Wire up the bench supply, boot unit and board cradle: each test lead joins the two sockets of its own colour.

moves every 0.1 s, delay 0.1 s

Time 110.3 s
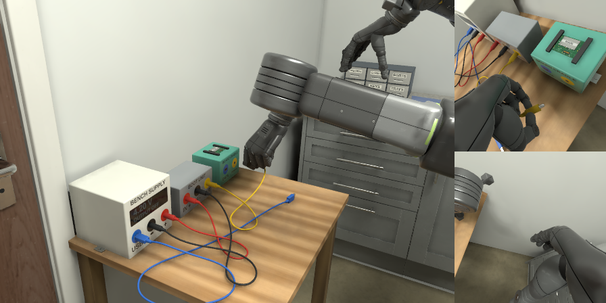C523 R590549502500600500434500575096t515488623i521606624m504606625r487607622l472604602e670517528 L527611488511596527577475559000t517464605i519444608m507455563r490458556l478459551e527538416

L496510508504484496500
L494508504502492498500
hold
hold
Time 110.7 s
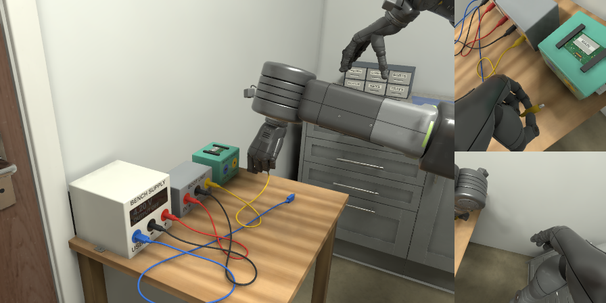C523 R590549502500600500434500575096t515488623i521606624m504606625r487607622l472604602e670517528 L527615492510593535557466575000t517464605i519444608m507455563r490458556l478459551e528542419

hold
L495501505500496499500
L488503510499491498500
L486504511499488498500
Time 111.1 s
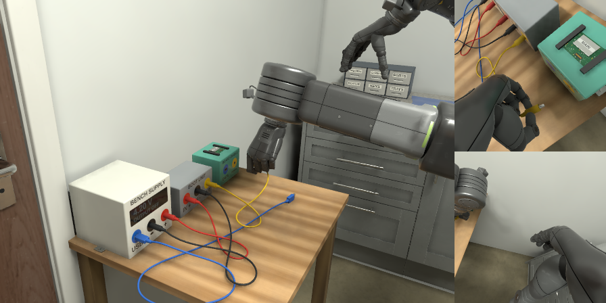C523 R591549502500600500434500575096t515488623i521606624m504606625r487607622l472604602e670517528 L526615492509593535556466576000t517464605i519444608m507455563r490458556l478459551e528543420

L486502510499488498500
L487501509499491498500
L489499507499495499500
L494499503500498500500
